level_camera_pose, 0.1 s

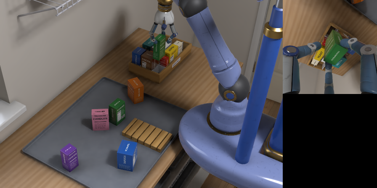R 108 1038 1600, -2 100 -1, -84 -1 54, 52, tips 0 -30 144, 33 15 146, -32 14 146. Base. Camera 1273, 1 65 76, 100 -1 0
R527759650498600499416499554052t500500500i500500500m500500500 B500500500

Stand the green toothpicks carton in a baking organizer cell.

R527761651499600500416499555037i490498498m510498498
